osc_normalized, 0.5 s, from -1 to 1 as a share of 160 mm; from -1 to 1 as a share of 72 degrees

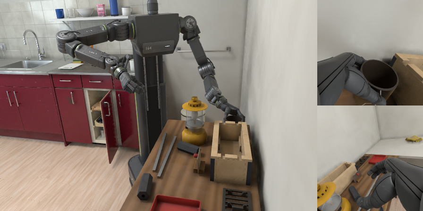R 504 -223 271, 33 74 -59, 91 -41 0, 53, tips 13 6 104, 20 73 106, 5 73 105, -8 34 55, -18 33 50. L 620 190 68, 71 -42 -57, -51 -86 0, 73, tips 12 3 105, 17 -84 105, 3 -83 105, -10 -79 102, -23 -79 90. Base. Camera 1563 -506 624, -88 30 -37, 34 94 -5

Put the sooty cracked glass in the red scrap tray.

[0.000, 0.000, 0.000, 0.000, 0.000, 0.000, -0.33, 0.000, 0.000, 0.000, 0.000, 0.000, 0.000, 0.000, 0.000, 0.000, 0.000, 0.000, 0.000, 0.000, 0.000, 0.000, -0.005, -0.036, 0.638, 0.000, 0.000, 0.000, -0.45, 0.000, 0.000, 0.000, 0.000, 0.000, 0.000, 0.000, 0.000, 0.000, 0.000, 0.010, 0.000, 0.000, 0.000, 0.000, 0.000, 0.000, 0.000]
